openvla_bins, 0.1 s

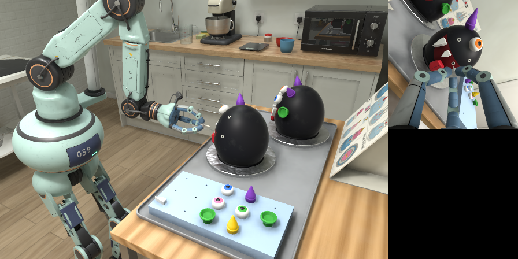R 20 -18 994, 93 27 -25, -26 -3 -97, 8, tips 0 -12 146, 11 7 145, -11 6 146. Base. Camera 561, -4 -88 -47

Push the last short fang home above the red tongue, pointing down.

131 129 127 128 128 128 16 128 128 128 128 128 128 128 128 128 128 128 128
